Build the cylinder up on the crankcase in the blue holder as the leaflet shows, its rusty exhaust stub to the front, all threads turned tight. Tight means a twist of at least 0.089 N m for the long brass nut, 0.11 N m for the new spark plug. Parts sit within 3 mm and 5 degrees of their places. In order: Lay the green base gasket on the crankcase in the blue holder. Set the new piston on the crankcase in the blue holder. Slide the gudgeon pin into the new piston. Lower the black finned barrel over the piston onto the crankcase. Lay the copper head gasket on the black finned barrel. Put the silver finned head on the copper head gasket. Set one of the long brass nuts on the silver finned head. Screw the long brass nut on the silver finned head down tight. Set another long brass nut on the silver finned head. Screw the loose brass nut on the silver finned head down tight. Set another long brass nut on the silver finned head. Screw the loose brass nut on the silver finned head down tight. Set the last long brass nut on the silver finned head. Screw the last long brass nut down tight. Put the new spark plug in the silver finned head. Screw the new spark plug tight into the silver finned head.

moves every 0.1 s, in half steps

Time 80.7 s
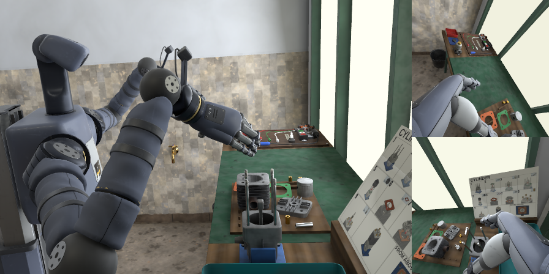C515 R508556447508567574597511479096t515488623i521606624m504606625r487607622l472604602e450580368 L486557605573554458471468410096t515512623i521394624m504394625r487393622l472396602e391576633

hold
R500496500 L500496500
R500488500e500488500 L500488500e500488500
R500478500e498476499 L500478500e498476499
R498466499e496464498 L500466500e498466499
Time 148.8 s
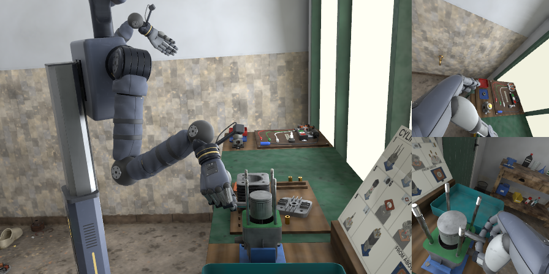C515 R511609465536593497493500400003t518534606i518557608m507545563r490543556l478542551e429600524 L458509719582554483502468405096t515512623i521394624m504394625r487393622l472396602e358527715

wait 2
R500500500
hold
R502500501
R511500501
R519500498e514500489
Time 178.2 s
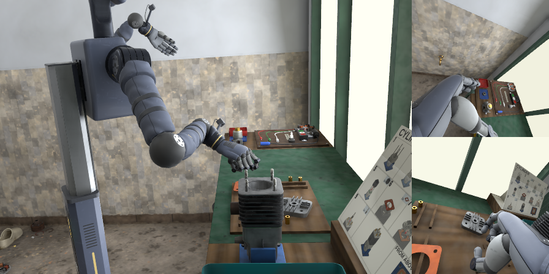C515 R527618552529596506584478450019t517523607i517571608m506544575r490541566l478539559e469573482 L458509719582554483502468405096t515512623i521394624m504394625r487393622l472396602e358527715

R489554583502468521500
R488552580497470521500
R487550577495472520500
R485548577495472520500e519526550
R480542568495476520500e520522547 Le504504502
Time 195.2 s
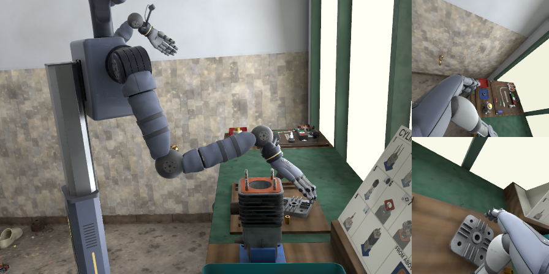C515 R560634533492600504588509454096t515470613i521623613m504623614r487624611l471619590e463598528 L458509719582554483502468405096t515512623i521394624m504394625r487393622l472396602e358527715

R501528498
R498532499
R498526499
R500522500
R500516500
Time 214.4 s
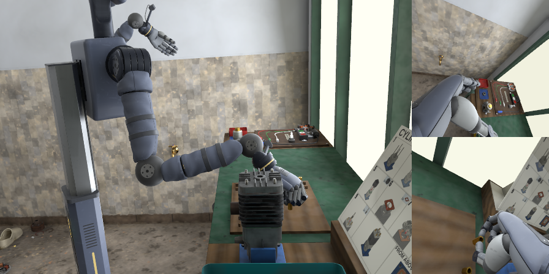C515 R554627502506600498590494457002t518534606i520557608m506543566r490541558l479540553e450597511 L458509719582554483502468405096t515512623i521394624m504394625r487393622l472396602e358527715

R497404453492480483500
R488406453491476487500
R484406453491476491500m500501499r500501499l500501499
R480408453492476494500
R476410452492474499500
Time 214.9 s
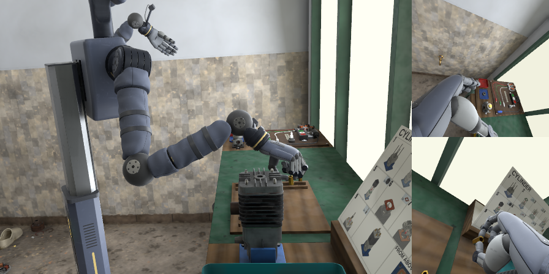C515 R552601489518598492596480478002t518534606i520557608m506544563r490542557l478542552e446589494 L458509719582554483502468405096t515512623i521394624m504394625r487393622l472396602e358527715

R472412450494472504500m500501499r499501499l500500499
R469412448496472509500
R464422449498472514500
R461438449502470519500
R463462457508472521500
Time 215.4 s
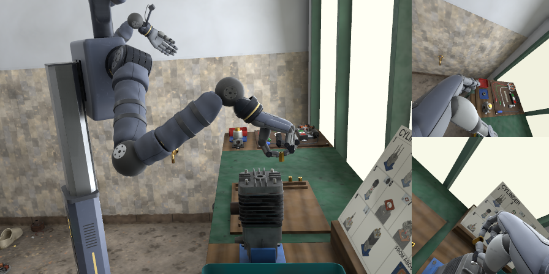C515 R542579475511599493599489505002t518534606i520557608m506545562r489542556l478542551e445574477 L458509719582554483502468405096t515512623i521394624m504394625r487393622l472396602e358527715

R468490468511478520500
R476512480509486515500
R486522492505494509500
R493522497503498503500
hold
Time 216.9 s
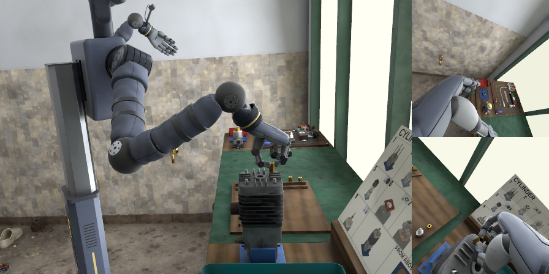C515 R536585470500600500599500517003t518534606i520557608m506545562r489542556l478542551e443573476 L458509719582554483502468405096t515512623i521394624m504394625r487393622l472396602e358527715

hold
hold
hold
R497500501499544502500t501508496i500491495r500501500
R497500501499586502500i501490495
R497500501500602500500
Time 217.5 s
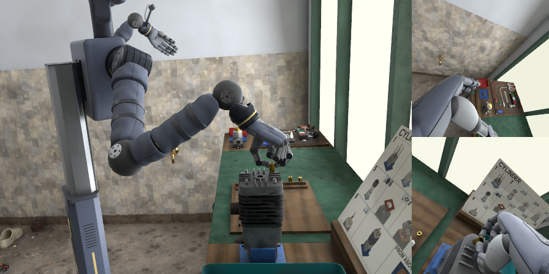C515 R536586470500600500597500476003t518534606i519557608m506545562r490543556l478542551e443575478 L458509719582554483502468405096t515512623i521394624m504394625r487393622l472396602e358527715

R497500501500604500500
R498502504500606500500
R498500504497602501500
R501500503497578501500
R501500503500552500500
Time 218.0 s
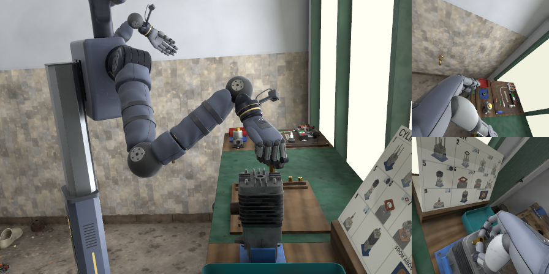C515 R535586470501600500547499412003t517534606i520557608m506545562r490543556l478542551e454579483 L458509719582554483502468405096t515512623i521394624m504394625r487393622l472396602e358527715

R501500503500540500500
R502500501499538502500e524468476
R502500501501538503500e509406418
R502500501502542501500e511354393
R502500501502552501500e533336412 Le503504499
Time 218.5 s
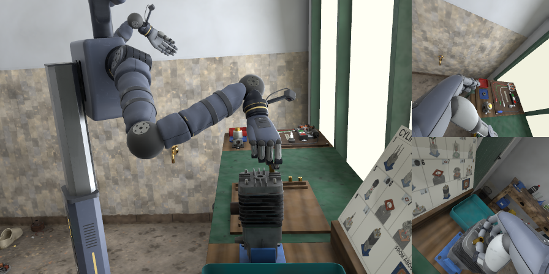C515 R535586471501600500510500401003t517534606i520557608m506545562r490543556l478542551e458562470 L457509719582554483502468405096t515512623i521394624m504394625r487393622l472396602e358527715

R501500503501560503500e553348447
R503500503501566503500e563372478
R504500502502582501500e572384500 Le504500502
R504500502500588500500t503509496i501490494e571408513
R505500502499558502500
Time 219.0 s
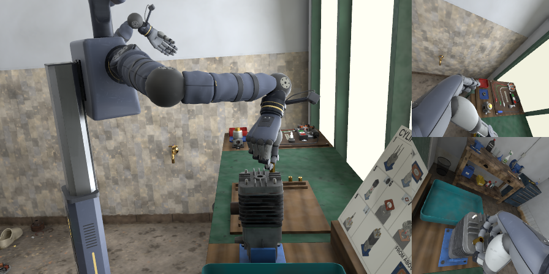C515 R535586471500600499445499416002t518534606i520557609m506545562r490543556l478542551e474529464 L457509719582554483502468405096t515512623i521394624m504394625r487393622l472396602e358527715

hold
R504500500
hold
Rt501506497i500493495
R504500500503498499500t500502499i500498499
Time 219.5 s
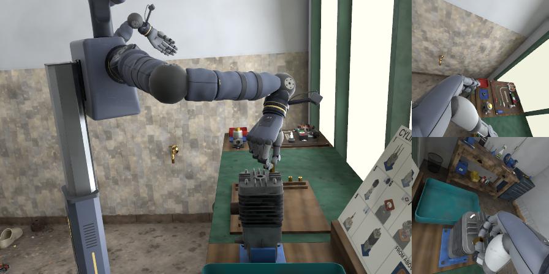C515 R535586472500600499442499418003t518534606i520557608m506545562r490543556l478542551e476527465 L457509719582554483502468405096t515512623i521394624m504394625r487393622l472396602e358527715

R504502500503486499500t500499500i500501500
R503502497502446501500t500497500i500502500
R502502496502408501500t500495502i500503500
R499500497500392500500t500495501i500504500m500500501e411562479
R499498497498390499500t500499499i499506499m500499505r500500503l500499501e400572488
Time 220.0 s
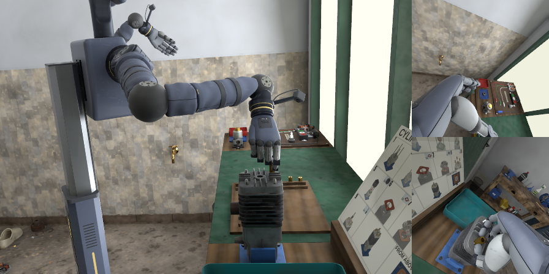C515 R535586471500600500507500400010t518528608i520562609m506545563r490543556l478542551e463536462 L458509719582555483502468405096t515512623i521394624m504394625r487393622l472396602e358527715

R501498498500390500500i499504499m500499506r500498506l501498505e393578498
R501500498500388500500t500501499i499501499m500500506r501496505l501499504
R501502498501388498500i499499500m500500506r500498505l501498504
R503502499501390498500m500499505r500501503l501499505e417506499
R503500499501396498500m500499504r500501503
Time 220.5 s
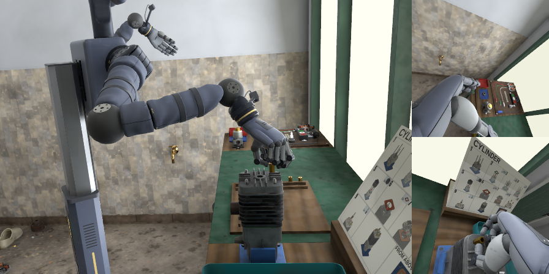C515 R536586471499600499589500455010t518529606i518564608m506544573r490541564l479539558e438548461 L458509719582554483502468405096t515512623i521394624m504394625r487393622l472396602e358527715

R503500499501402498500r500500502l500500502
R503500499503408499500l500500501
R504500500503414499500r500499501e506512505
R504500500503416499500e529540513
R504502502500410500500e552546517
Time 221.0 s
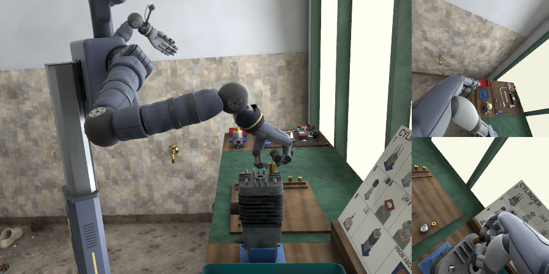C515 R536586470500600500593500536009t518529606i518564608m506543574r490540566l479539560e436550462 L458509719582554483502468405096t515512623i521394624m504394625r487393622l472396602e358527715

R504500502500400500500
R503498503500394500500
R501500503500390500500
R501500503500388500500
R501498503500390500500e596434502
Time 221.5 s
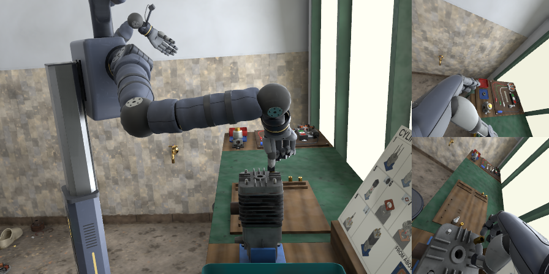C515 R537586471500600500519500598009t518529606i518564608m506543574r490540566l479539560e458546463 L458509719582554483502468405096t515512623i521394624m504394625r487393622l472396602e358527715

R501498503500390500500
R499500502500394500500e589422516
R497498501501432498500
R498500499500474500500
hold
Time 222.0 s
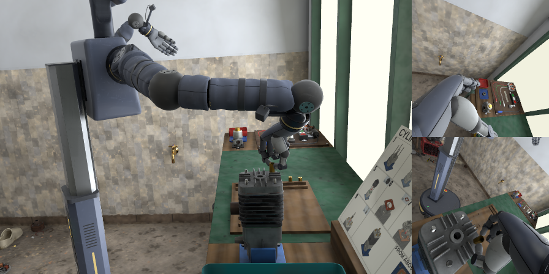C515 R537586472500600500458500591009t518529606i518564608m506543574r490540566l479539560e475531465 L458509719582554483502468405096t515512623i521394624m504394625r487393622l472396602e358527715

R498500499
Rt500503500i500497500
Rt499505500i500495500
Ri500495500
Rt500503500i501495500
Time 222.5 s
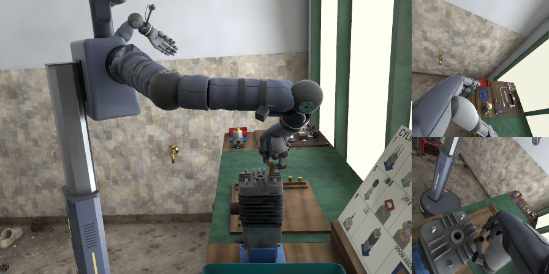C515 R537586472500600500458500591003t517534606i518560608m506543574r490540566l479539560e475531465 L458509719582554483502468405096t515512623i521394624m504394625r487393622l472396602e358527715

Ri500499500
Rt500499499i500498498
Rt501502498i501495497m500500498r500501498l500501498
Rt501506496i502492495m500500497r500500497l501500497
R500498500500506500500t501507497i502491496m500500497r500500497l501501497
R501500498500542500500t501508497i502490496m500500497r500500497l501501497
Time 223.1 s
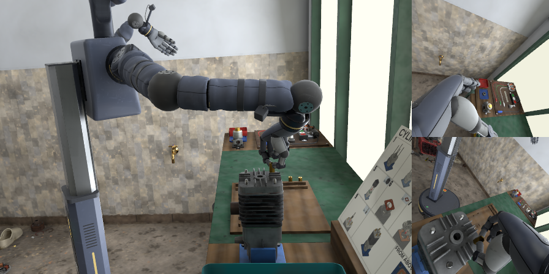C515 R537586472499600500463500593001t518534605i519558608m506543571r490540563l479539557e475531465 L458509719582555483502468405096t515512623i521394624m504394625r487393622l472396602e358527715

R502500496501584498500m500500497r500500497e430560484
R500500496499606497500i501490495m500500497r500500497l500500498
R498502495500612500500m500500497r500500497l500500498
R498502495500612500500t501508496m500500497l500500498e401554496
R497502497500612500500m500500497r500501497l500501498e406558508
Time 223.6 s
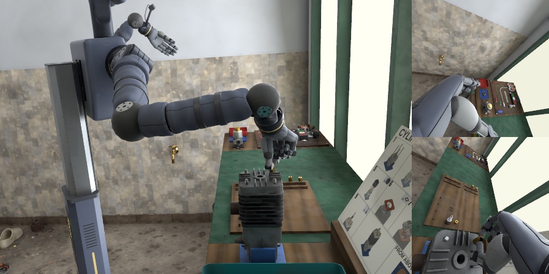C515 R537586471500600500557500582001t518534606i519558608m506543566r490540559l479540553e452548462 L458509719582554483502468405096t515512623i521394624m504394625r487393622l472396602e358527715

R497502497500612500500
R496502498500612500500m500501498l500501498e431552521
R496502498498610499500m500501498r499501499l500501499
R497502501498608499500e467530516
R497502501500606500500
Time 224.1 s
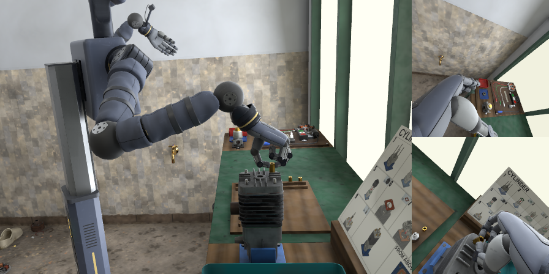C515 R536586470500600500600500493002t518534606i519558608m506544563r490542556l478542551e436559467 L457509719582554483502468405096t515512623i521394624m504394625r487393622l472396602e358527715

R497502501500606500500r500501499
R498502504499608502500
R498502504499610502500
R500502504499612502500
R500500504499612502500
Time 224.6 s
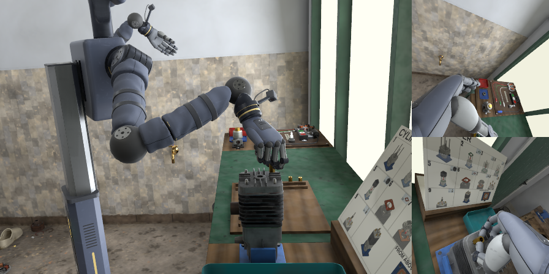C515 R535586470501600501546500411002t518534606i519558608m506544563r490543556l478542551e448564469 L457509719582554483502468405096t515512623i521394624m504394625r487393622l472396602e358527715

R501500503499596502500e583474501
R504500502499574502500e563410467
R502500501499562502500e556370453 Le503504499
R502500501499562502500e561368468
R504500502501580503500e578378494
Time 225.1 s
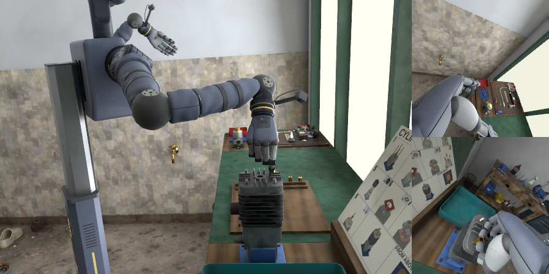C515 R535586471501600499478500402002t517534606i519558608m506544563r490543556l478542551e465542463 L457509719582554483502468405096t515512623i521394624m504394625r487393622l472396602e358527715

R504500502501594503500e581392510
R504500502501568503500
hold
hold
R504500500502500501500
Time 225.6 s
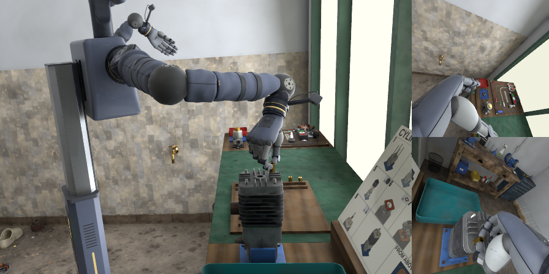C515 R535586472500600499442500418002t517534606i519558608m506544563r490543556l478542551e476528465 L457509719582554483502468405096t515512623i521394624m504394625r487393622l472396602e358527715

hold
Rt502507497i501492496
Rt500503499i500497498
R503500499502492501500t500499500i500501500
R503500497502454501500t500498500i500502500
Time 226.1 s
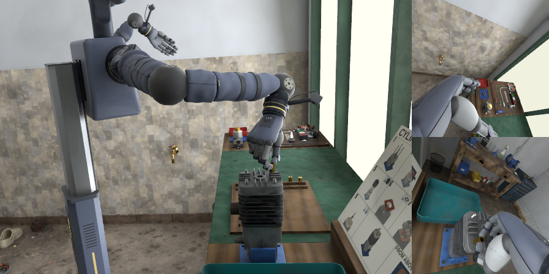C515 R535586471500600500448500415003t517533606i519559609m506544563r490543556l478542551e476528465 L458509719582554483502468405096t515512623i521394624m504394625r487393622l472396602e358527715

R502502496502412501500t500496500i500503500
R499500497500394500500t500495500i500504499
R496498498500390500500t500498500e401570486
R498500499500388500500i499503500m500499505r500498503l500500502
R501502498498388499500m500498507r500498506l500499503
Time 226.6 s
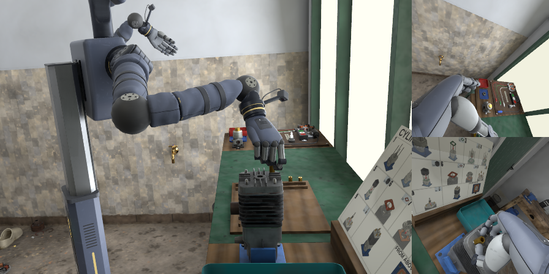C515 R535586471499600501543501410009t517530606i518564608m506544566r490541558l478542552e453543461 L457509719582554483502468405096t515512623i521394624m504394625r487393622l472396602e358527715

R503502497498390499500m500499507r500499505
R503500499501390498500m500500506r500500503l501498505
R503500499503396499500m500501504r500500502l501499503e434498501
R503500499503404499500m500501503r500500502l500500503
R503500499501410498500r500500502l500500502
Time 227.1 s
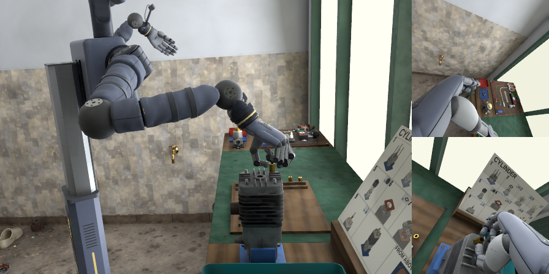C515 R536586470500600499599500484009t517530606i518565608m506544574r490541563l478540557e434545461 L457509719582554483502468405096t515512623i521394624m504394625r487393622l472396602e358527715

R504502500501414498500r500500502e502518505
R504502500502416501500r500500502e526552516
R504502502502410501500r500500502l501500501e547552517
R503500503500402500500e564534514
R503500503500396500500
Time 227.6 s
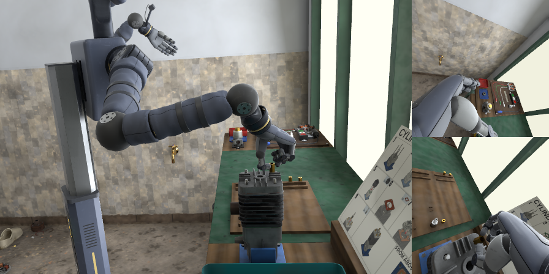C515 R537586471500600500577500564009t517530606i518565608m506544574r490541566l479540559e442553464 L458509719582554483502468405096t515512623i521394624m504394625r487393622l472396602e358527715

R501500503500392500500
R501500503500390500500
R501498503500388500500l500499500e595434499
R501498503500388500500
R499500502500390500500e593420514
